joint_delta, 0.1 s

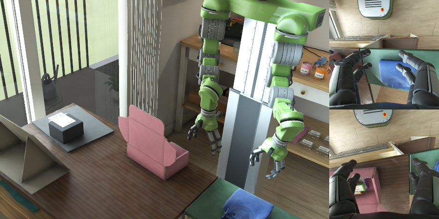R joints -38 -3 76 37 54 -141 7, 445 92 997, 1 0 -100, 8 100 0, 122, tips 18 -69 147, 18 69 147, -18 69 147, -18 -69 147. L joints 34 -23 96 35 82 -157 -50, 417 365 1012, 0 -26 -97, 0 97 -26, 60, tips 18 38 146, 18 -38 147, -18 -37 147, -18 37 146. Torso joints 777. Base. Camera 1582 865 1968, -64 -57 -51, -69 73 5

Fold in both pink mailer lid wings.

R498502499498499500502501i500499500m500500500r500499500 L502502498499501499498501t500500500i500500500m500500500r500501500 B501499500
